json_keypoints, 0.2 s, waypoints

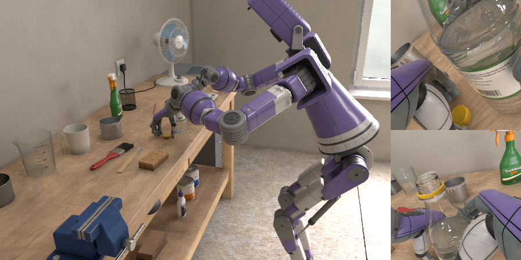R 572 155 986, -4 76 -64, 100 6 0, 75, tips 15 5 125, 21 94 126, 4 95 125, -12 97 122. L 602 227 901, 0 0 -100, -97 23 0, 49, tips 15 -15 124, 21 -79 125, 4 -79 125, -12 -80 122. Camera 6 1526 1529, 31 -86 -40, -95 -32 -4
{"right": {"points": [577.0, 63.3, 1063.1, 524.8, 152.2, 985.5, 619.5, 157.5, 985.9], "thumb": [15.2, 4.7, 124.9], "index": [20.9, 93.9, 126.1], "middle": [4.1, 95.3, 125.2], "ring": [-12.4, 96.9, 121.6]}, "left": {"points": [601.5, 227.5, 1020.6, 568.0, 235.2, 900.5, 635.6, 219.1, 900.7], "thumb": [15.3, -14.9, 124.3], "index": [21.0, -79.3, 125.4], "middle": [4.1, -79.4, 125.1], "ring": [-12.4, -80.2, 121.7]}}

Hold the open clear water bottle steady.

{"right": {"points": [576.9, 63.3, 1063.1, 523.7, 152.1, 985.5, 620.7, 157.5, 985.9], "thumb": [15.2, 4.7, 123.9], "index": [20.9, 94.9, 125.1], "middle": [4.1, 92.3, 125.2], "ring": [-12.4, 93.9, 121.6]}, "left": {"points": [601.4, 227.4, 1020.9, 569.9, 234.7, 900.8, 633.6, 219.4, 901.0], "thumb": [15.3, -17.9, 124.3], "index": [21.0, -76.3, 125.4], "middle": [4.1, -76.4, 125.1], "ring": [-12.4, -77.2, 121.7]}}
